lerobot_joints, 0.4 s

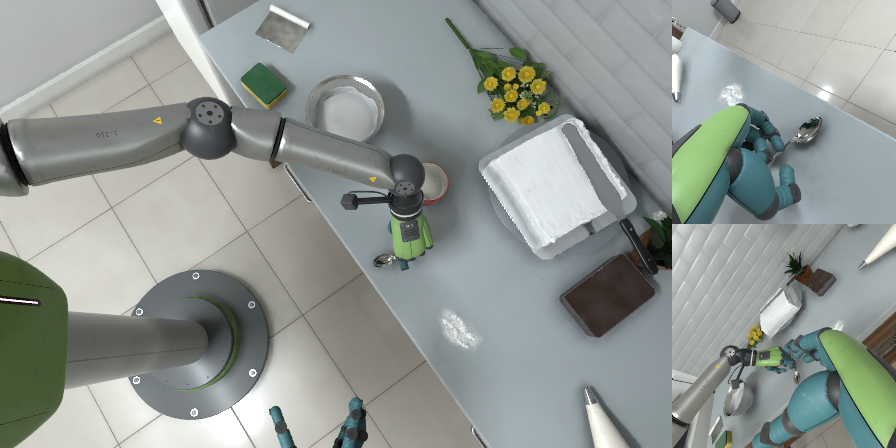R joints 11 27 -1 119 74 -62 63, 502 -122 281, 0 99 -15, 97 -3 -23, 96, tips 15 -12 123, 21 106 124, 4 106 125, -13 107 122, -28 104 102. L joints 70 17 -85 33 -68 61 101, 683 152 23, 3 11 -99, -14 99 11, 9, tips 18 -30 106, 18 -64 108, 6 -43 74, -10 -40 66, -22 -39 60. Camera 549 -17 969, 1 23 -97, 100 -9 -2
{"right_j1.pos": 11.2, "right_j2.pos": 26.6, "right_j3.pos": -0.7, "right_j4.pos": 119.4, "right_j5.pos": 73.8, "right_j6.pos": -61.6, "right_j7.pos": 62.7, "right_grip.pos": 100, "right_thumb_x.pos": 14.9, "right_thumb_y.pos": -12.0, "right_thumb_z.pos": 123.1, "right_index_x.pos": 21.1, "right_index_y.pos": 105.6, "right_index_z.pos": 124.2, "right_middle_x.pos": 3.9, "right_middle_y.pos": 106.3, "right_middle_z.pos": 125.3, "right_ring_x.pos": -12.6, "right_ring_y.pos": 106.7, "right_ring_z.pos": 121.6, "right_little_x.pos": -28.2, "right_little_y.pos": 104.3, "right_little_z.pos": 102.2, "left_j1.pos": 70.1, "left_j2.pos": 16.9, "left_j3.pos": -85.5, "left_j4.pos": 33.0, "left_j5.pos": -68.3, "left_j6.pos": 61.3, "left_j7.pos": 101.3, "left_grip.pos": 9, "left_thumb_x.pos": 17.8, "left_thumb_y.pos": -30.1, "left_thumb_z.pos": 106.0, "left_index_x.pos": 18.0, "left_index_y.pos": -63.9, "left_index_z.pos": 108.1, "left_middle_x.pos": 6.3, "left_middle_y.pos": -43.3, "left_middle_z.pos": 74.5, "left_ring_x.pos": -9.9, "left_ring_y.pos": -40.3, "left_ring_z.pos": 66.3, "left_little_x.pos": -21.7, "left_little_y.pos": -38.9, "left_little_z.pos": 59.9}

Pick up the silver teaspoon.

{"right_j1.pos": 11.2, "right_j2.pos": 26.6, "right_j3.pos": -0.7, "right_j4.pos": 119.4, "right_j5.pos": 73.8, "right_j6.pos": -61.6, "right_j7.pos": 62.7, "right_grip.pos": 100, "right_thumb_x.pos": 14.9, "right_thumb_y.pos": -12.0, "right_thumb_z.pos": 123.1, "right_index_x.pos": 21.1, "right_index_y.pos": 105.6, "right_index_z.pos": 124.2, "right_middle_x.pos": 3.9, "right_middle_y.pos": 106.3, "right_middle_z.pos": 125.3, "right_ring_x.pos": -12.6, "right_ring_y.pos": 106.7, "right_ring_z.pos": 121.6, "right_little_x.pos": -28.2, "right_little_y.pos": 104.3, "right_little_z.pos": 102.2, "left_j1.pos": 70.1, "left_j2.pos": 15.1, "left_j3.pos": -86.0, "left_j4.pos": 32.3, "left_j5.pos": -71.4, "left_j6.pos": 51.4, "left_j7.pos": 102.1, "left_grip.pos": 9, "left_thumb_x.pos": 18.1, "left_thumb_y.pos": -30.3, "left_thumb_z.pos": 106.4, "left_index_x.pos": 18.0, "left_index_y.pos": -64.0, "left_index_z.pos": 108.1, "left_middle_x.pos": 6.0, "left_middle_y.pos": -43.5, "left_middle_z.pos": 75.1, "left_ring_x.pos": -10.0, "left_ring_y.pos": -41.0, "left_ring_z.pos": 66.1, "left_little_x.pos": -21.9, "left_little_y.pos": -38.9, "left_little_z.pos": 59.5}
